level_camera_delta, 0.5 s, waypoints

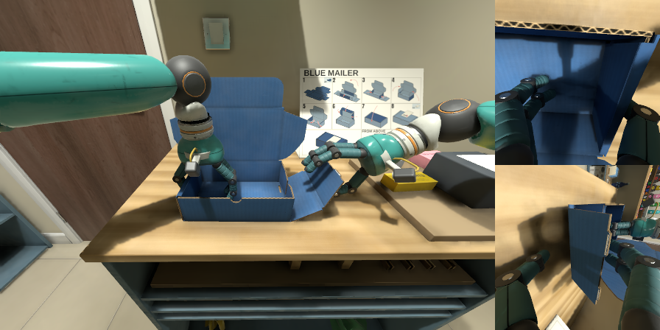R 160 217 293, -82 57 4, -57 -82 -4, 85, tips 0 -51 145, 12 50 146, -12 50 146. L -91 259 299, 1 100 3, -100 1 0, 77, tips 0 49 145, 12 -50 146, -12 -41 146. Base. Head 0 31. Camera 277, 0 52 85, 100 0 0

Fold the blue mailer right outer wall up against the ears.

R468497500500500501499t500500499i500500501m500500500 L501506499500500502485t500493500i500505501m500499500 B500500500 E501500
